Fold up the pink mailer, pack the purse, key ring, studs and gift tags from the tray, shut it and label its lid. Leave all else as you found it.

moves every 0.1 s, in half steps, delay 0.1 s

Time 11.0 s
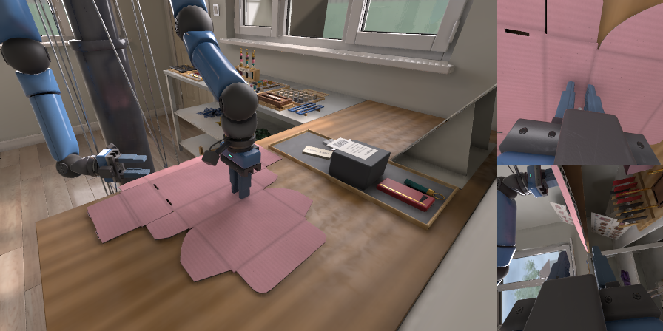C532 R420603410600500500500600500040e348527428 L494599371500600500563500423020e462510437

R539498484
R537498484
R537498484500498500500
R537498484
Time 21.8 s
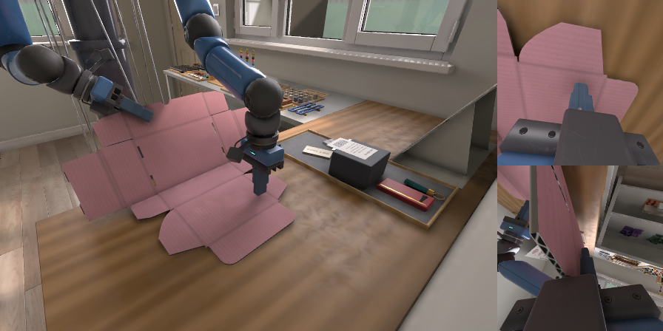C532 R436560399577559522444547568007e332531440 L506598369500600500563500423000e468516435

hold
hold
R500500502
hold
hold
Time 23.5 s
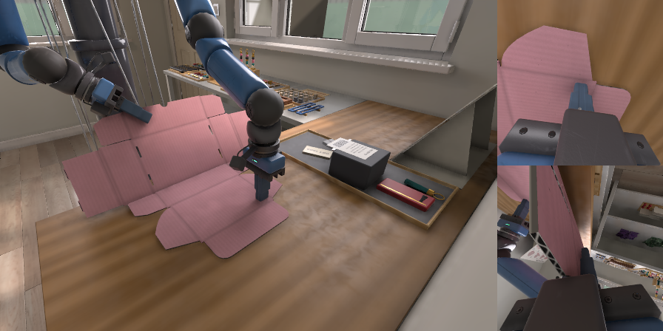C532 R433563404576561522443547567007e327529442 L508602370500600500564500423000e470514434

hold
R504498496502500500500
R521486479506500504500
R539472458510498509500 L500512500
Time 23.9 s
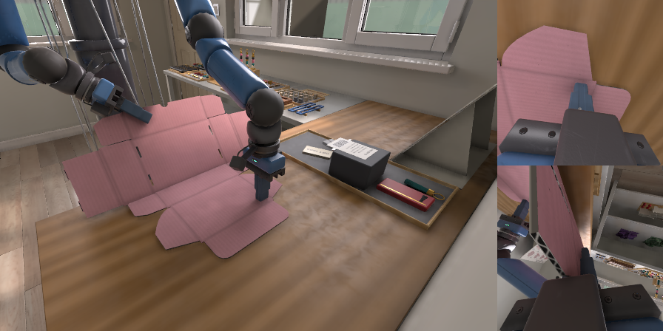C532 R434562402575562523442545568007e330531440 L508602370501600500564499423000e470514434

R549472445513498511500
R554478441515498513500
R554484439515498513500
R556492437515498511500
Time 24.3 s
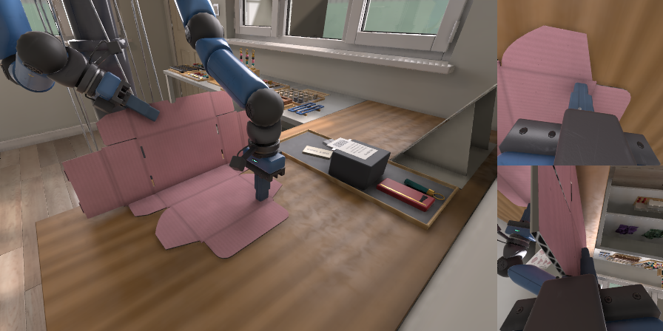C532 R444556390569566530438531572007e348537426 L508602370501600500564500423000e470514434

R558500437515498511500
R554506443513498511500
R534508464508498506500
hold
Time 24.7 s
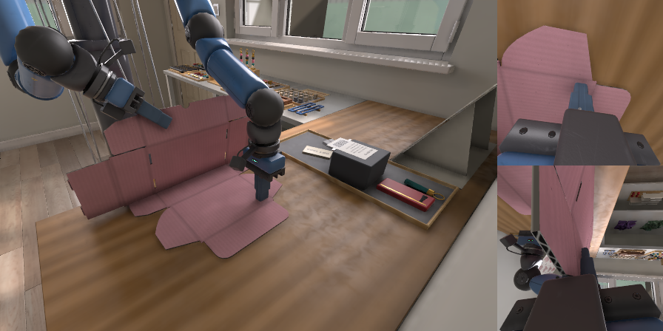C532 R454556379563568537436519574007e362537412 L508602370500600500564500423000e470514434

hold
hold
R508504494500498500500
R525512477510498507500
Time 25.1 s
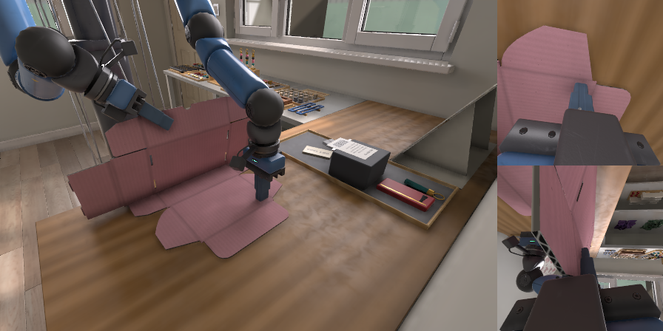C532 R454556379563568537436519575007e362537412 L508602370501600500564500423000e470514433

R541518458519498515500
R547526451523498519500
R547534451523498519500
R543536458523498519500
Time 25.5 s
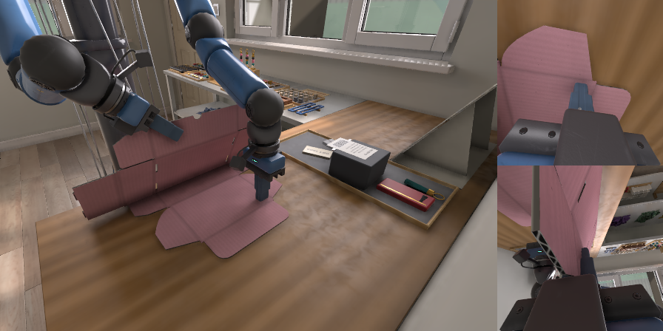C532 R462561369553569549435496576007e377533397 L508602370500600500564500423000e470514434

R538538462523498519500
R536542466523498519500
R532542470521498517500
R521528483511498511500
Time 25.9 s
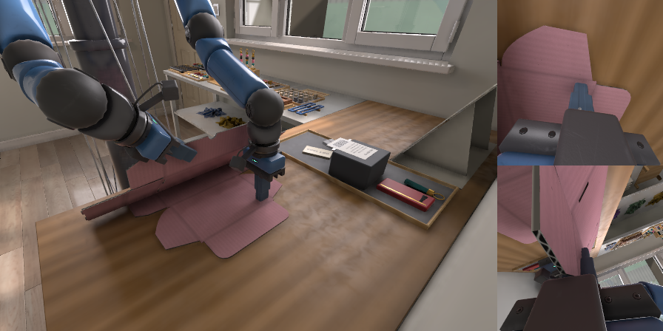C532 R469568361542567562437473573007e390523382 L508602370500600500564500423000e470514434

R508512500500498500500
R489492519489498489500
R476474537479498483500
R467464546475498478500
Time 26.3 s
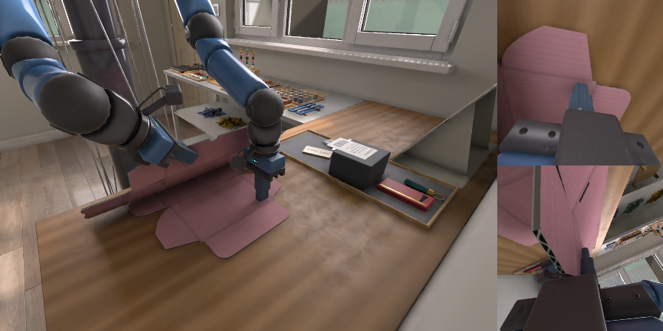C532 R467565364546568557436480574007e385527387 L508602370500600500564500423000e470514434

R461462554473498476500
R456468559473498476500
R452474563473498476500
R450482565475498478500
